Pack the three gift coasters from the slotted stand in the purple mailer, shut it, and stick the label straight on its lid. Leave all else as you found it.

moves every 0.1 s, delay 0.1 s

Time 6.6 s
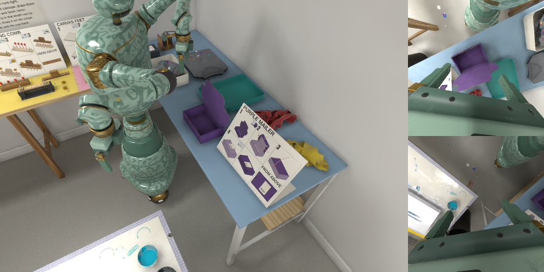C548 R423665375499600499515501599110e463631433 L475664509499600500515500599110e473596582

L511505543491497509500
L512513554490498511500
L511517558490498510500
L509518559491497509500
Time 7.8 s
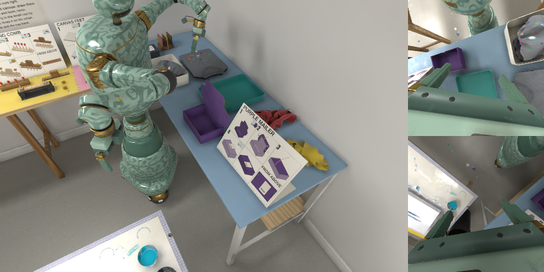C548 R423665375499600500515501599110e463631433 L483681576474591469496531595110e452631651

L489514564503494500500
L488513563504494499500
L486513563504494499500
L485513563505494498500
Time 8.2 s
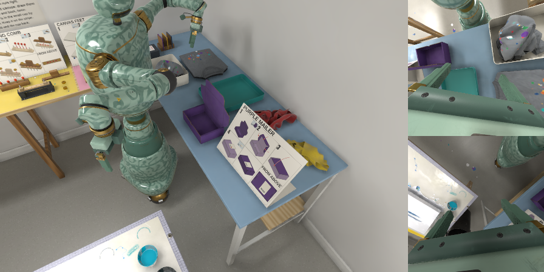C548 R423665375499600500515501599110e463631433 L479687602476592468488530595110e432643661

L483513564505493498500e453527504
L480512564506493497500e456526500
L479512562506493497500e458518498
L477512562507493497500e459505497
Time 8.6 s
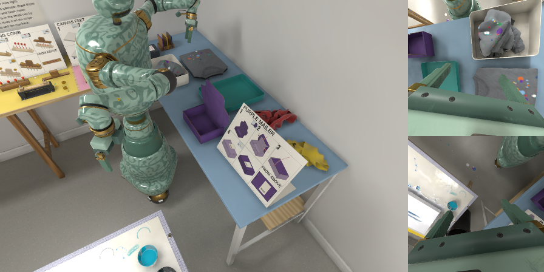C548 R423665375499600499515501599110e463631433 L470692631483595472479524595110e407655663

L475512562507493497500e461503495
L473511562507493496500e463503493
L471512561507493496500e467509491
L470512560508493496500e473515490
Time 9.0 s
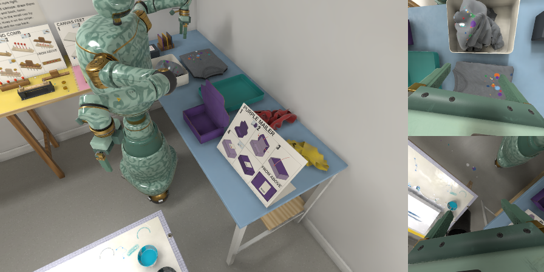C548 R423665375499600499515501599110e463631433 L462697653490597477471519594110e395656661

L468512558508493496500e476517489
L466512556507493496500e478514489
L464513556507493496500
L462514555507493496500
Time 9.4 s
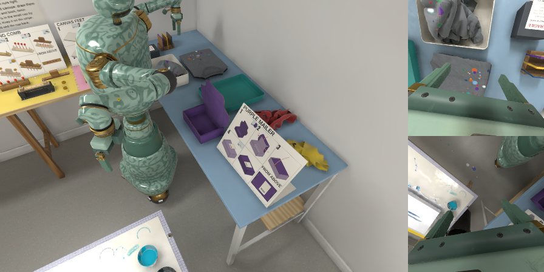C548 R423665375499600499515501599110e463631433 L449702677498599486463513592110e384662656

L461515553508494496500e493527488
L460515552508494496500e500528490
L460517550507494496500e506528491
L458519549507494496500e510524493
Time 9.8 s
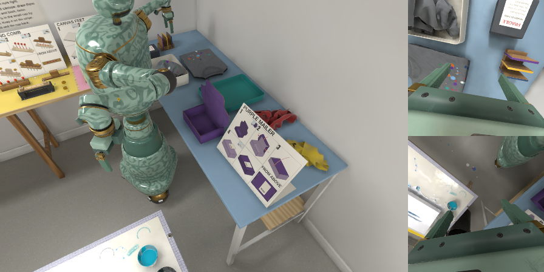C548 R423665375499600500515501599110e463631433 L433708700505600495455507589110e381672652

L458523546507493497500e513521495
L460526542507494497500
L469528531506495498500
L480527520504496499500
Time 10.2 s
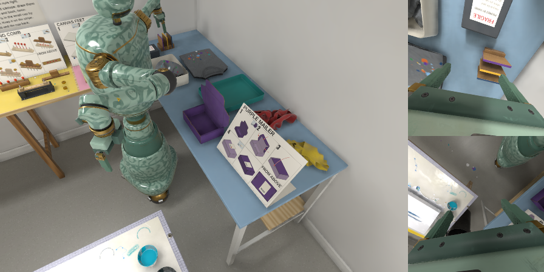C548 R423665375499600500515501599110e463631433 L414719720512599504447503585110e386680650

L491517510503497500500
L498505505502499500500
L500499502
hold
